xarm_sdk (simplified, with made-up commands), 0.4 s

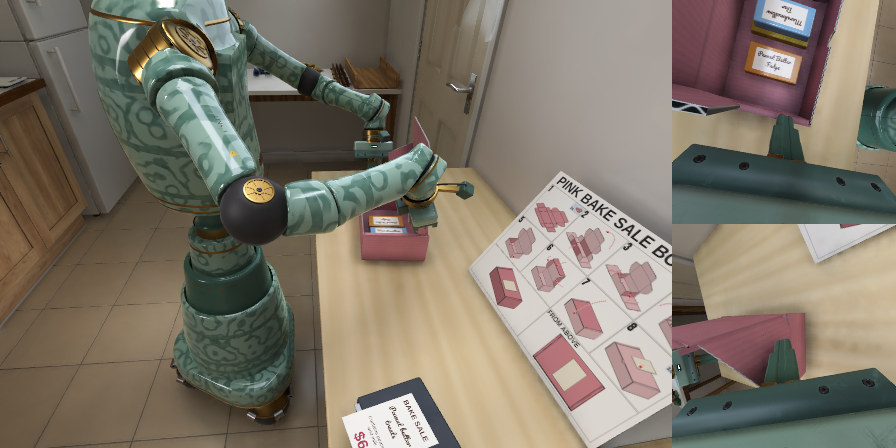R 510 -259 158, 27 50 -82, 7 -86 -50, 0. L 464 39 90, -3 -38 -92, -100 8 0, 0. Base. Camera 257 -899 603, 9 82 -57, 100 -10 1
right.set_servo_cartesian([510.1, -259.4, 158.3, -148.8, -15.5, -4.5])
right.set_gripper_position(0)
left.set_servo_cartesian([463.8, 38.5, 90.3, -179.9, -22.6, -94.6])
left.set_gripper_position(0)
base.move(0.0, 0.0, 0.0)

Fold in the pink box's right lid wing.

right.set_servo_cartesian([505.6, -211.4, 173.6, -165.4, -24.5, -4.8])
left.set_servo_cartesian([463.7, 39.4, 82.2, -180.0, -21.9, -94.4])
base.move(-0.1, 0.1, 0.0)
